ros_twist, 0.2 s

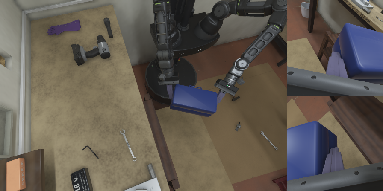R 485 -290 928, 57 4 -82, -33 -90 -28, 0. L 608 -66 923, 55 -64 -54, -67 -72 17, 0. Camera 786 -540 1776, -38 10 -92, 28 96 -1

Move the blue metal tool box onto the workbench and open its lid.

right_twist: {linear: {x: -0.035, y: -0.089, z: 0.084}, angular: {x: 0.01, y: -0.01, z: 0.06}}
right_gripper: {position: 0.000}
left_twist: {linear: {x: -0.044, y: -0.086, z: 0.081}, angular: {x: 0.03, y: 0.02, z: 0.03}}
left_gripper: {position: 0.000}
